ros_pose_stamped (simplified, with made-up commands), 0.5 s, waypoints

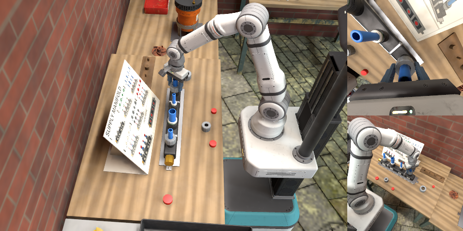R 482 -181 106, 1 0 -100, 79 -62 1, 51. Base. Camera 476 941 1276, 1 -63 -78, -100 -2 1
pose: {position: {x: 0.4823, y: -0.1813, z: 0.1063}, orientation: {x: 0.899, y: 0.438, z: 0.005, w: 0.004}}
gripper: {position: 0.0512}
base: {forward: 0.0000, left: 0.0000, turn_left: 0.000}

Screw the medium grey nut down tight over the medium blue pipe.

pose: {position: {x: 0.4805, y: -0.1808, z: 0.1051}, orientation: {x: 0.998, y: -0.070, z: 0.000, w: 0.000}}
gripper: {position: 0.0455}
base: {forward: -0.0002, left: 0.0000, turn_left: 0.000}
